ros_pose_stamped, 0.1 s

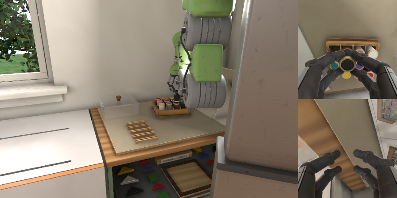R 708 -52 81, 22 20 -96, -27 95 14, 24, tips 18 -20 147, 18 20 147, -18 20 147, -18 -20 147. L 482 325 149, 2 3 -100, -44 90 1, 11, tips 19 14 147, 18 -13 147, -18 -13 146, -18 13 146. Base. Camera -550 173 494, 90 27 -35, 29 -96 1
right_pose: {position: {x: 0.7083, y: -0.0524, z: 0.0807}, orientation: {x: -0.125, y: 0.981, z: 0.085, w: 0.122}}
right_gripper: {position: 0.0235}
right_thumb: {thumb_x: 0.0184, thumb_y: -0.0198, thumb_z: 0.1467}
right_index: {index_x: 0.0184, index_y: 0.0197, index_z: 0.1465}
right_middle: {middle_x: -0.0184, middle_y: 0.0197, middle_z: 0.1465}
right_ring: {ring_x: -0.0184, ring_y: -0.0197, ring_z: 0.1465}
left_pose: {position: {x: 0.4823, y: 0.3248, z: 0.1488}, orientation: {x: -0.228, y: 0.974, z: 0.010, w: 0.015}}
left_gripper: {position: 0.0109}
left_thumb: {thumb_x: 0.0187, thumb_y: 0.0137, thumb_z: 0.1468}
left_index: {index_x: 0.0184, index_y: -0.0131, index_z: 0.1471}
left_middle: {middle_x: -0.0184, middle_y: -0.0128, middle_z: 0.1462}
left_ring: {ring_x: -0.0184, ring_y: 0.0128, ring_z: 0.1463}
base: {forward: 0.0000, left: 0.0000, turn_left: 0.000}

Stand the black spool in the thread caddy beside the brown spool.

right_pose: {position: {x: 0.7087, y: -0.0525, z: 0.0809}, orientation: {x: -0.125, y: 0.981, z: 0.085, w: 0.122}}
right_gripper: {position: 0.0234}
right_thumb: {thumb_x: 0.0184, thumb_y: -0.0203, thumb_z: 0.1461}
right_index: {index_x: 0.0184, index_y: 0.0200, index_z: 0.1466}
right_middle: {middle_x: -0.0184, middle_y: 0.0200, middle_z: 0.1466}
right_ring: {ring_x: -0.0184, ring_y: -0.0200, ring_z: 0.1466}
left_pose: {position: {x: 0.5048, y: 0.2990, z: 0.1448}, orientation: {x: -0.227, y: 0.974, z: 0.000, w: 0.005}}
left_gripper: {position: 0.0000}
left_thumb: {thumb_x: 0.0185, thumb_y: 0.0097, thumb_z: 0.1453}
left_index: {index_x: 0.0184, index_y: -0.0071, index_z: 0.1449}
left_middle: {middle_x: -0.0184, middle_y: -0.0096, middle_z: 0.1454}
left_ring: {ring_x: -0.0184, ring_y: 0.0094, ring_z: 0.1454}
base: {forward: 0.0000, left: 0.0001, turn_left: 0.000}
